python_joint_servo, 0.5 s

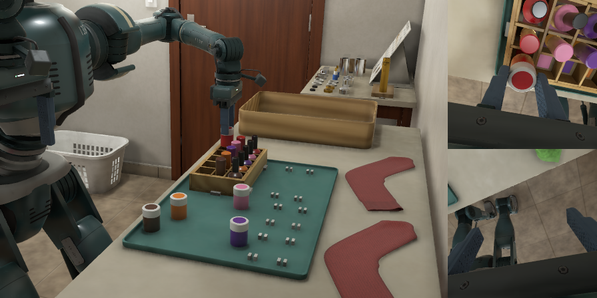R joints 118 76 -89 128 -67 107 -125, 310 -301 270, 0 0 -100, 0 -100 0, 110. L joints 80 100 -86 129 -93 84 39, 287 410 106, 0 0 -100, 17 -99 0, 35. Torso joints 382. Base. Camera 886 -786 520, -43 84 -33, 89 46 2
right.servo_j([2.055, 1.325, -1.559, 2.231, -1.170, 1.871, -2.173])
right.gripper.move(0.110)
left.servo_j([1.390, 1.745, -1.496, 2.252, -1.615, 1.473, 0.679])
left.gripper.move(0.035)
torso.move(0.382)
base.move(0.000, 0.000, 0.000)

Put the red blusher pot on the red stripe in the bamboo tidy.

left.servo_j([1.308, 1.722, -1.573, 2.234, -1.713, 1.341, 0.697])
left.gripper.move(0.029)
